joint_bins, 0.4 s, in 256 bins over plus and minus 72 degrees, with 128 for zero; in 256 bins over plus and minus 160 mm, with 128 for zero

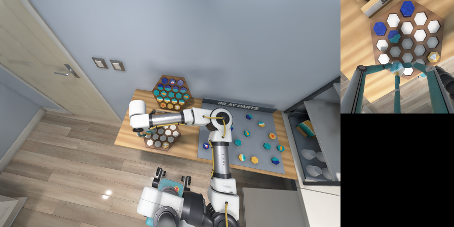R joints 110 -6 -85 105 105 -90 -99, 374 237 74, -1 -1 -100, -85 -52 1, 35, tips 0 -24 199, 21 12 200, -20 12 200. Torso joints 275. Base. Camera 128 16 882, 46 12 -88, 26 -97 0

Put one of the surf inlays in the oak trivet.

127 127 127 128 126 129 127 30 128 128 128 128 128 128 128 128 128 128 128 128 128
